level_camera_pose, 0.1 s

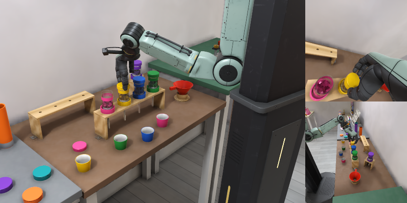R -110 531 1178, -1 100 1, -23 -1 97, 52, tips 19 17 149, 31 88 150, 7 89 150, -13 52 68. Camera 733, 1 47 89, 100 -2 0
R473633545499600501477499597052t500500500i500500500m500500500r500500500

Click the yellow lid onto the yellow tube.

R470627542499600501475499597071t500491500i500513500m500512500r500499506
